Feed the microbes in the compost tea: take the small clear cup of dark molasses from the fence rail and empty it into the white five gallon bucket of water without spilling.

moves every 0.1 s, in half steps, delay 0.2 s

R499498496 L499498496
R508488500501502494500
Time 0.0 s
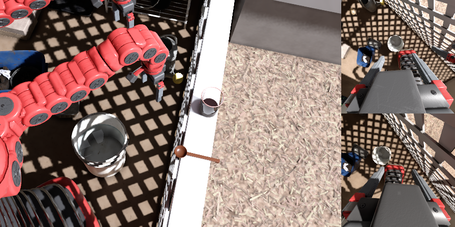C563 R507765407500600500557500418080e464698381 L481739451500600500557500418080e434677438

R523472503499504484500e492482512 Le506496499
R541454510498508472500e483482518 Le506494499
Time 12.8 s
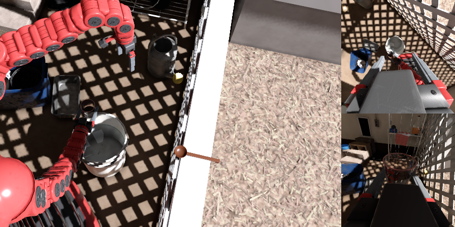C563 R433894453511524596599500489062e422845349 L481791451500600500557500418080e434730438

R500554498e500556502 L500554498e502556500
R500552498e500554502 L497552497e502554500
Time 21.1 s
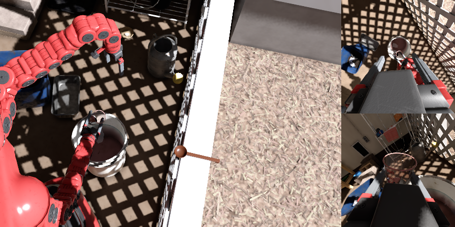C563 R441912453515525596587543475062e423881340 L464828471500600499571499430080e421767449

R569346489489504441500e479460509 L474498520
R570344485495512466500e481456516 L482498512502496500500
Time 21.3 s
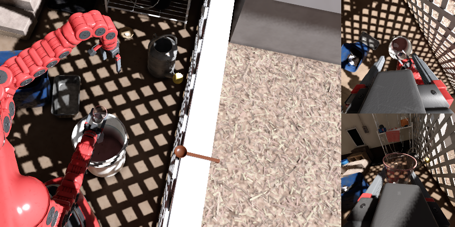C563 R447900453519525595596515476062e422879339 L461828474501600499574499432080e418767451

R572344482499518486500e484450528 L491498504500498500500
R571344481501522496500e484446538
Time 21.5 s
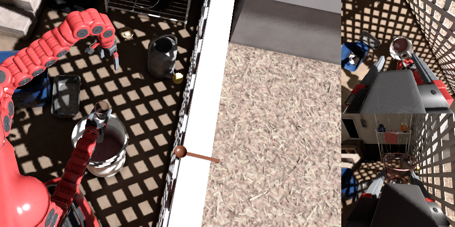C563 R453886451525525594596502474062e420875340 L459828475501600500575500433080e416767452

R569344477502522500500e487440546
R566344474502524500500e493434553
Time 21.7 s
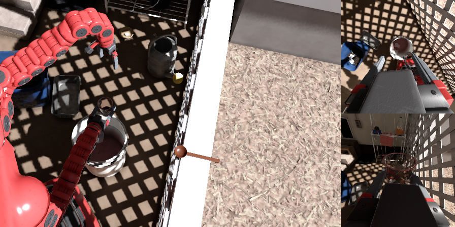C563 R459873449531525592595500468062e419870343 L459828476501600500575499434080e416767452

R565346472500524500500
R563348470500526500500
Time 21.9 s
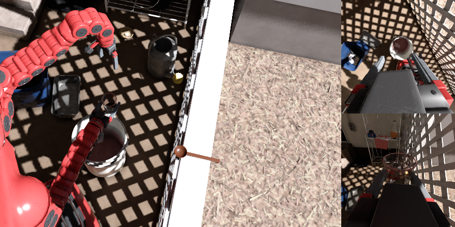C563 R466859447537524590592500462062e418865347 L459828476501600500575499434080e416767452

R562346466500526502500
R562344464500526502500
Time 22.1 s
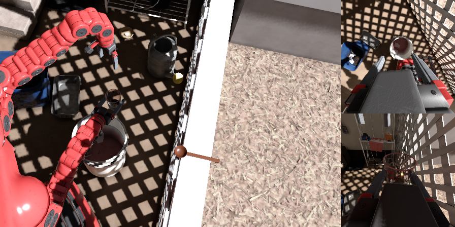C563 R472845444544524586589499455062e419858352 L459828476501600500575499434080e416767452

R563346462500526502500
R563344460500526500500
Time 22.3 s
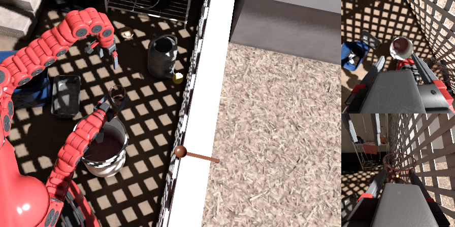C563 R477832441551524583585500448062e421851358 L459828476501600500575499434080e416767452

R562346456502526500500
R564348454500526500500
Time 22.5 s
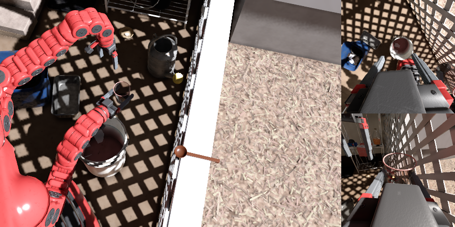C563 R483818438557524579581500441062e425843364 L459828476501600500575499434080e416767452

R567350449500528500500e529374576
R568350446500528502500e504356577 Le506498501
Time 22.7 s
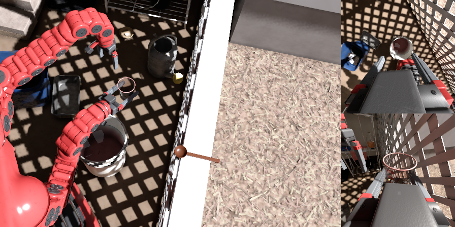C563 R489805434563524574576500435062e429833370 L459828476501600500575499434080e416767452

R566354445500528502500e487348570
R567356443500528500500
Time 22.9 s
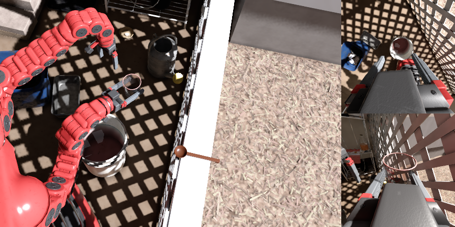C563 R495792429569524568570500429062e431820377 L459828476501600500575499434080e416767452

R569356438500530498500e503350540
R574358435500530498500e514358528
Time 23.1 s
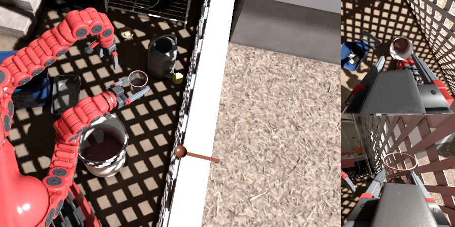C563 R501779425574525562564501423062e431806383 L459828476501600500575499434080e416767452

R574360433502528498500
R579362428502530498500
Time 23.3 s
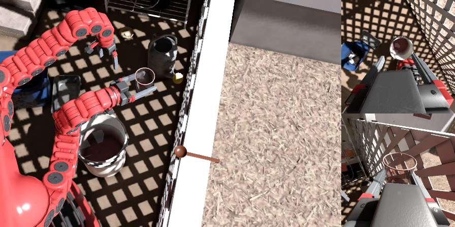C563 R508767419580526554556500417062e432793386 L459828476501600500575499434080e416766452

R586368424502530498500
R592378423502532498500
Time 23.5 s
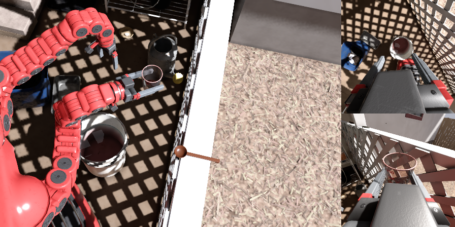C563 R515754413585525546548500412062e438781386 L459828476501600500575500434080e416765452

R601388419502532498500
R609400415502532498500
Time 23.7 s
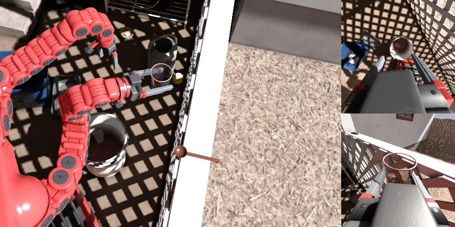C563 R524743406589526537538500408062e447772385 L459828476501600500575499434080e416765452

R622428410502530498500
R628462411502528498500
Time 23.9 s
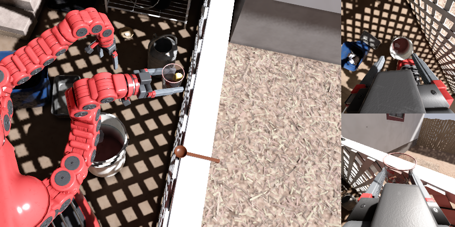C563 R531736401592525530531500405062e452767384 L459828476501600500575499434080e416765452

R617502424502522498500
R594532443502514498500
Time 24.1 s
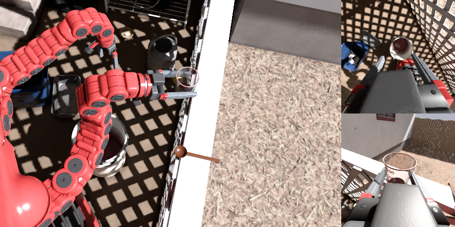C563 R544729391595526518519500402062e467759377 L459828476501600500575499434080e416765452

R561548469
R533548483
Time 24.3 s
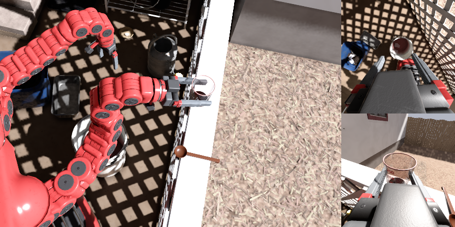C563 R554732385596525513513501401062e474761374 L459828476501600500575499434080e416765452

R513536493
R505526495
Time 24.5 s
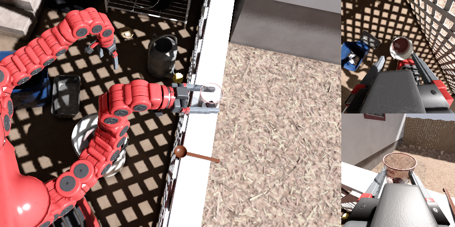C563 R558736383596524513513501401062e477766372 L459828476501600500575499434080e416765452

R502514498
R500504498
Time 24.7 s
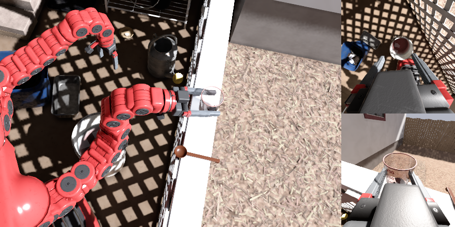C563 R558739383596524513513501401062e478769372 L459828476501600500575499434080e416765452

hold
hold
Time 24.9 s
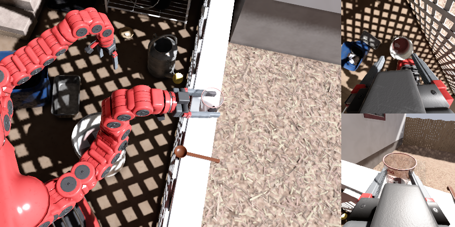C563 R558740383596524513513500401062e478769372 L459828476501600500575499434080e416765452

hold
R500500498500500500500
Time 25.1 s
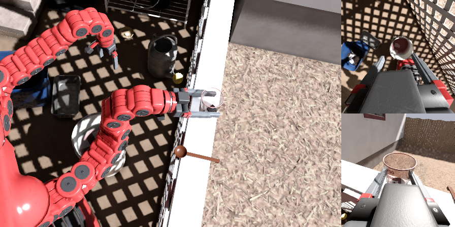C563 R558740383596524513513500401062e478770372 L459828476501600500575499434080e416765452

L499496496
hold
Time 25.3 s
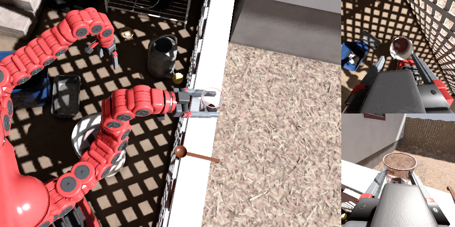C563 R558740383596524513513500401062e478770372 L459828476501600500575499434080e416765452

hold
hold
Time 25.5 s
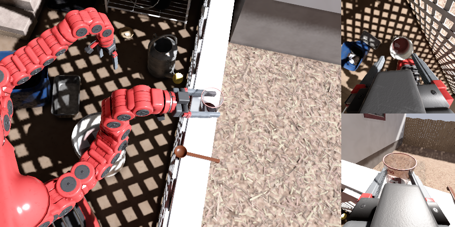C563 R558740383596524513513500401062e478770372 L459828476501600500575499434080e416765452

R500498498
hold
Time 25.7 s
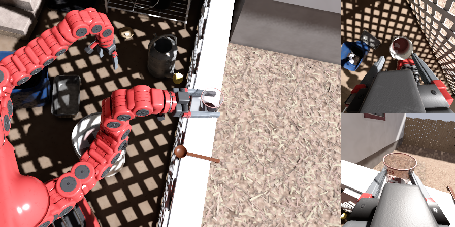C563 R558740383596524513513500401062e478770372 L459828476501600500575499434080e416765452

hold
hold
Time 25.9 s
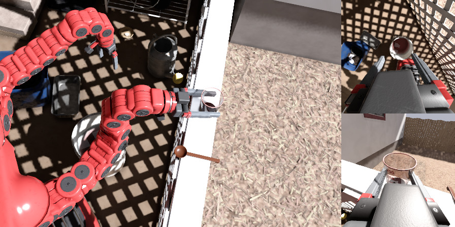C563 R558740383596524513513500401062e478769372 L459828476501600500575499434080e416765452

R499498496500500500518
hold
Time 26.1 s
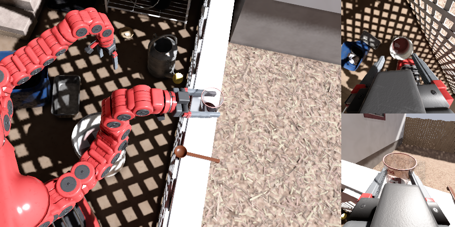C563 R558740383596524513513500401062e478769372 L459828476501600500575499434080e416765452

hold
hold
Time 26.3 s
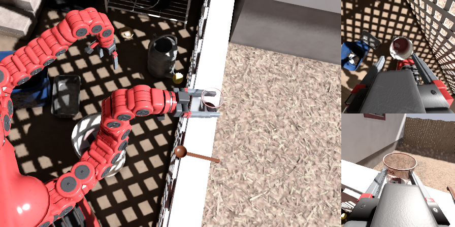C563 R558740383596524513513500401065e478769372 L459828476501600500575499434080e416765452

R497498497
R479496496
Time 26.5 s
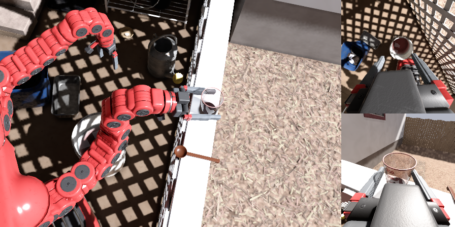C563 R558740383596524513513500401080e478769372 L459828476501600500575499434080e416765452

R456492493
R426488489
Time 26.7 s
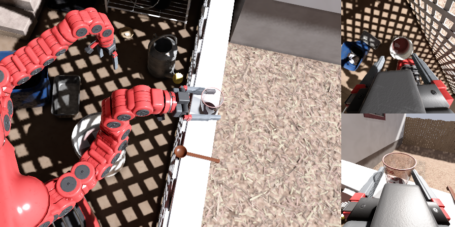C563 R558740382596524512513500401080e477770372 L459828476501600500575499434080e416765452

R405486486
R394486484
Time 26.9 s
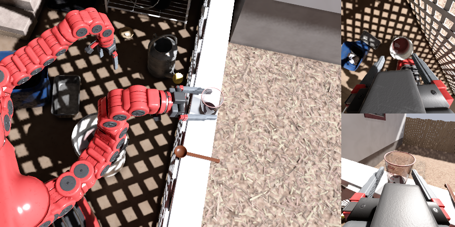C563 R552739382596524513513500401080e473769375 L459828476501600500575499434080e416765452

R392484482
R402486482
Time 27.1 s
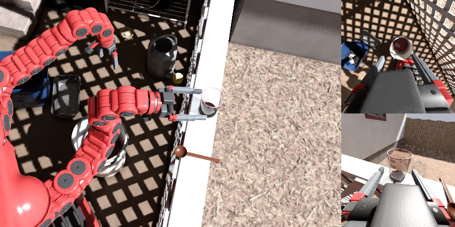C563 R543738381596524513514500401080e465768378 L459828476501600500575499434080e416765452

R417488485
R446492489
